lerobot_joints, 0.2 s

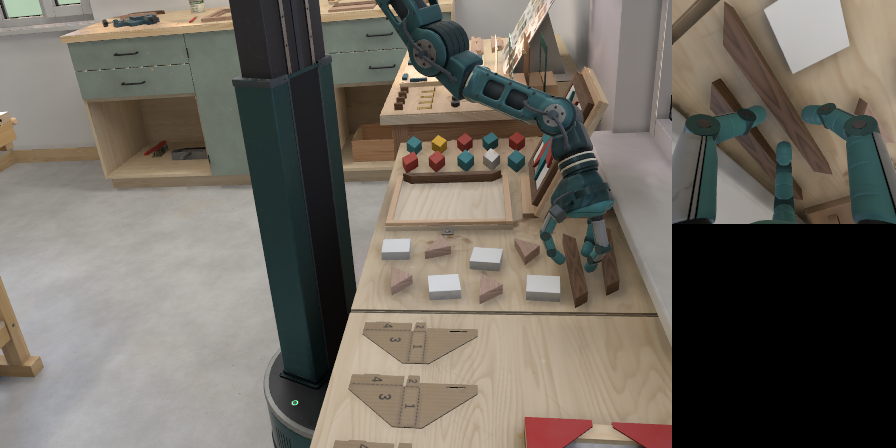R joints 10 31 43 -28 -42 -135, 576 -119 33, 0 0 -100, -78 63 0, 44, tips 0 -30 152, 26 15 152, -26 15 152. Torso joints 750. Base. Camera 839 -1175 635, -54 73 -43, 83 55 -11
{"j1.pos": 9.5, "j2.pos": 30.8, "j3.pos": 43.3, "j4.pos": -28.4, "j5.pos": -41.6, "j6.pos": -134.7, "grip.pos": 30, "thumb_x.pos": 0.0, "thumb_y.pos": -30.2, "thumb_z.pos": 152.2, "index_x.pos": 25.9, "index_y.pos": 15.0, "index_z.pos": 152.4, "middle_x.pos": -26.5, "middle_y.pos": 15.3, "middle_z.pos": 152.5, "t1.pos": 750.0, "forward.pos": 0.0, "left.pos": 0.0, "turn_left.pos": 0.0}

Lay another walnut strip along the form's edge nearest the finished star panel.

{"j1.pos": 9.5, "j2.pos": 32.3, "j3.pos": 38.0, "j4.pos": -30.7, "j5.pos": -38.2, "j6.pos": -131.7, "grip.pos": 30, "thumb_x.pos": 0.0, "thumb_y.pos": -30.7, "thumb_z.pos": 152.4, "index_x.pos": 26.1, "index_y.pos": 15.4, "index_z.pos": 152.5, "middle_x.pos": -26.7, "middle_y.pos": 15.5, "middle_z.pos": 152.6, "t1.pos": 750.0, "forward.pos": 0.2, "left.pos": 0.0, "turn_left.pos": 0.0}
